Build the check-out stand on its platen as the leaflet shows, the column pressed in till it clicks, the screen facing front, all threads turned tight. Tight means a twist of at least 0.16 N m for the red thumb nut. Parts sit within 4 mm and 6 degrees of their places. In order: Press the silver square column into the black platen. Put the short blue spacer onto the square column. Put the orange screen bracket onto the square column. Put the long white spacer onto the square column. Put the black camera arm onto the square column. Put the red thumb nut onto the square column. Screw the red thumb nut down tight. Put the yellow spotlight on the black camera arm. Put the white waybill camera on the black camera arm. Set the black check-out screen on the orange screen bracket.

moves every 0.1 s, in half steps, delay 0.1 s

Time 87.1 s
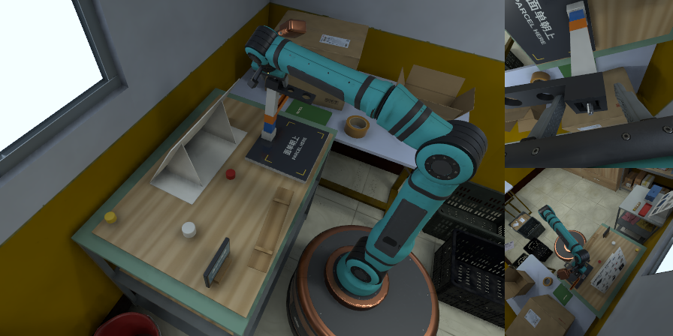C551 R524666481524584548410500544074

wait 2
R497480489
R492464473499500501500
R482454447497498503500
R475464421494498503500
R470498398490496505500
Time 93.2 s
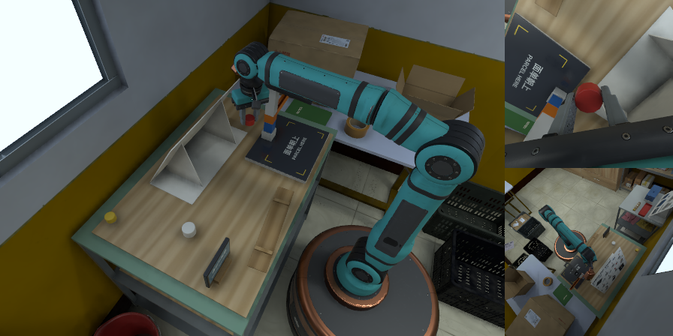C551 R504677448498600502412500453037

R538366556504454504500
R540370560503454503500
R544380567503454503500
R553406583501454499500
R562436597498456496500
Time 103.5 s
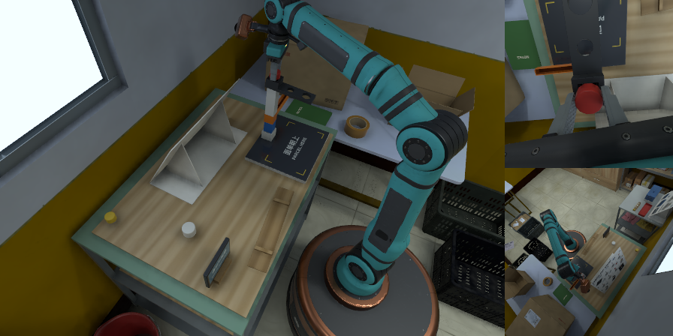C551 R524659479500600500458500409037

R499498499501648501500
R500498500503648500500
R500498500503650500500
R500498500503650500500
R500498500501650501500
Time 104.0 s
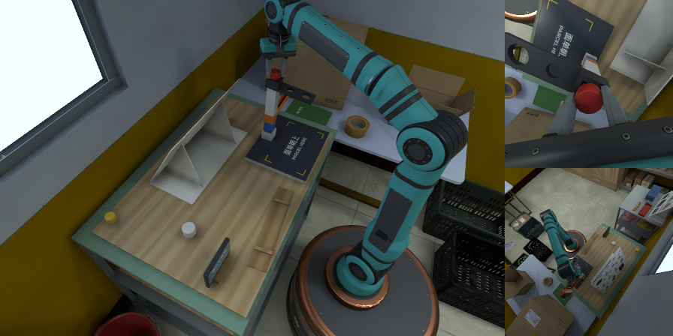C551 R524659479500600500400500500037

R501498499501648501500
R501498499500648500500
R501498499500648500500
R501498499500648500500
R501498499500648500500
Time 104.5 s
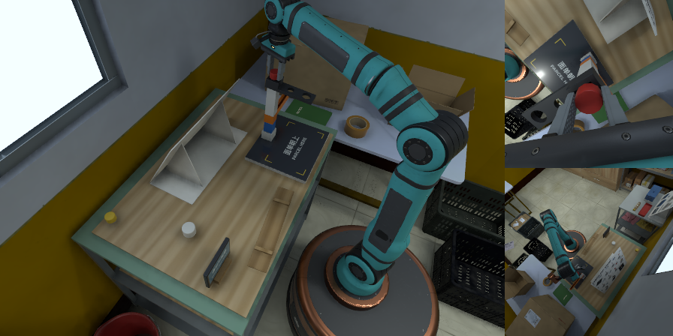C551 R524659479500600500449500586037

R501498499500648500500
R501498499500650500500
R501498499501642501500
R501498499501604501500
hold
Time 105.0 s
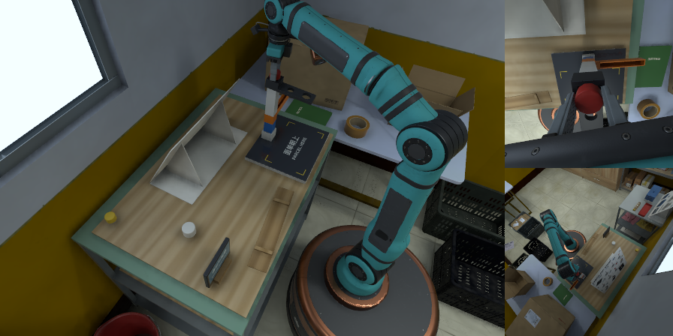C551 R523660479500600500539500592037

hold
hold
hold
hold
R503498497500500500511
hold
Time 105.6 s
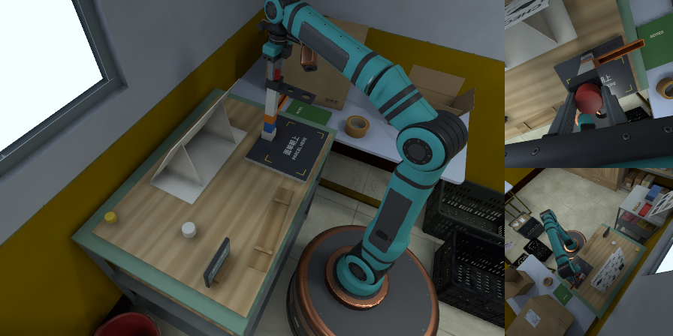C551 R524660480500600500560500580037

hold
R500496497
R500496497501476501500
R500496497500432500500
R501498499501390499500
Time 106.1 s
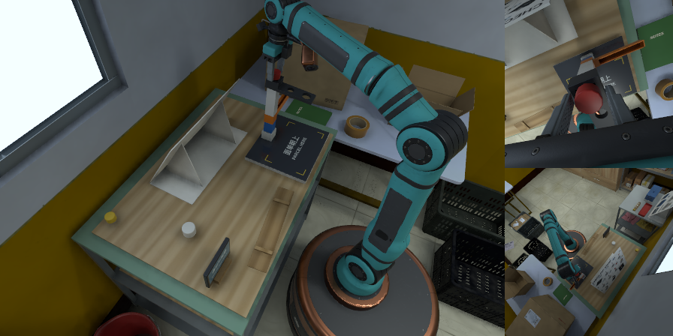C551 R524660480500600500556500583048

R501498499501364499500
R500498497501354499500
R501496496500352500500
R501496496500350500500
R503498497500352500500
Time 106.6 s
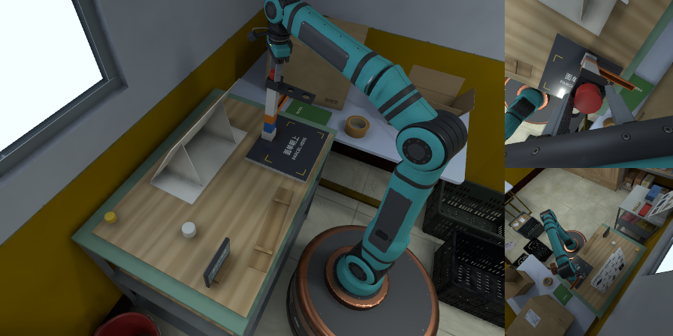C551 R524659480500600500466500594048

R503498497503352500500
R501498496503352500500
R501496496501352501500
R500496497500350500500
R501498499500352500500
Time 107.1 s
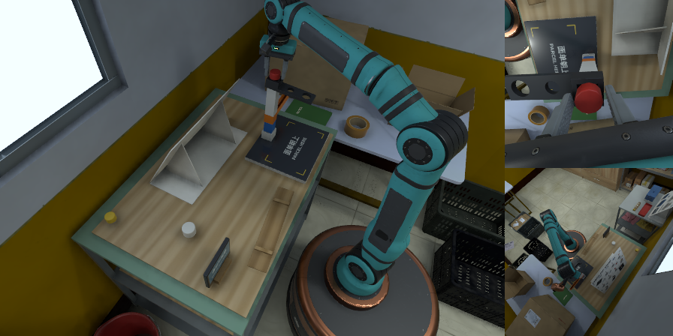C551 R524659479500600500402500519048

R501498499501352501500
R503498497501352501500
R501496496501352501500
R500496497500352500500
R500498497500352500500
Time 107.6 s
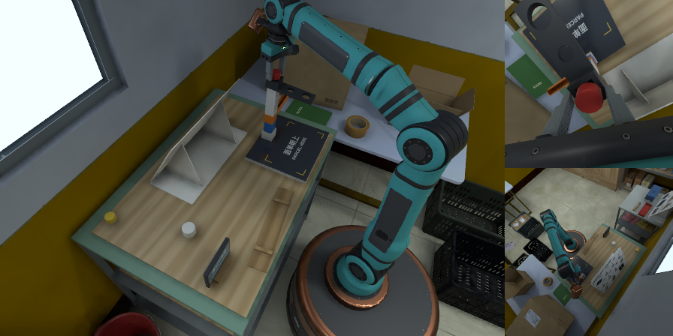C551 R524660479500600501434501425048

R501498499500352500500
R503498497500350500500
R503496497500350500500
R500496497500352500500
R500498497499352499500
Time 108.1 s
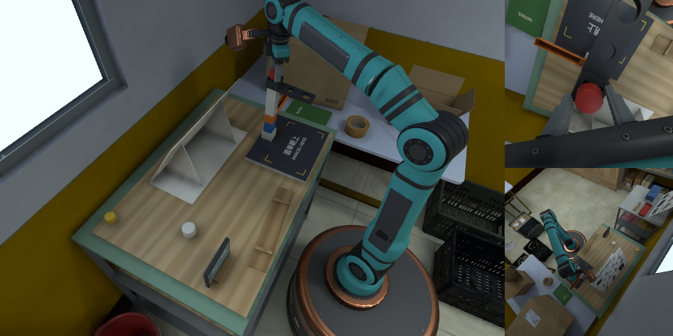C551 R524659479500600501531501405048

R500498497499352499500
R501498499499352499500
R501498499499352499500
R501496499499352499500
R500498497500352500500
